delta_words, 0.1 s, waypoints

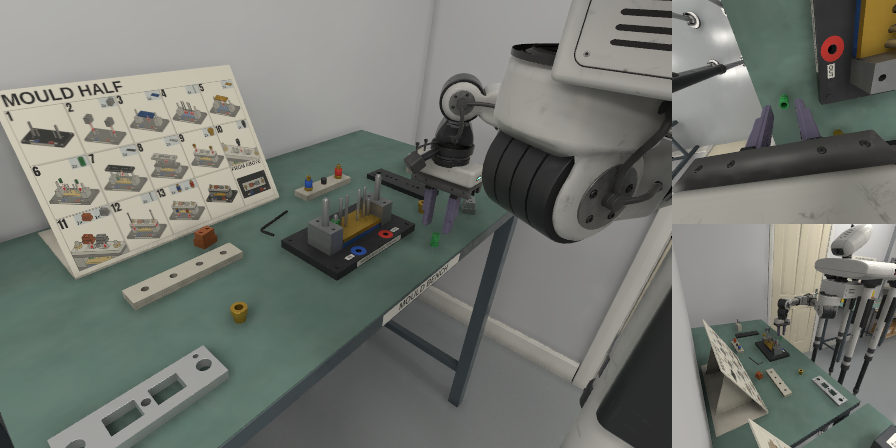R 200 366 641, 0 100 0, -73 0 68, 31. Base. Camera 418, 2 51 86, 100 -4 0

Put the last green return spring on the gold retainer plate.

R right 1 down 25 near 1 tipaway 0 B500500500
